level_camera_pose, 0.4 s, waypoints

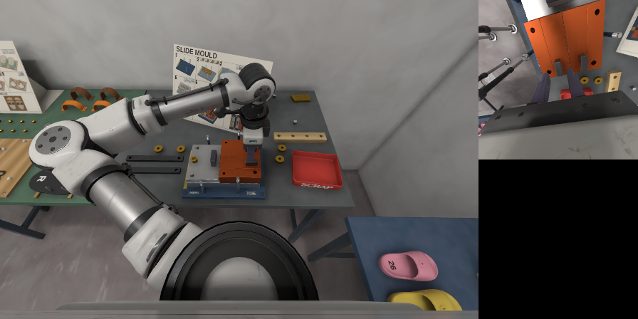R 33 456 361, -1 100 0, 1 0 100, 33. Base. Head 0 54. Camera 607, 0 81 58, 100 0 0
R508614340499600500501500600033 B500500500 E500500

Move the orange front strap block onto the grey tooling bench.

R509628340500600500502500600033 E499500
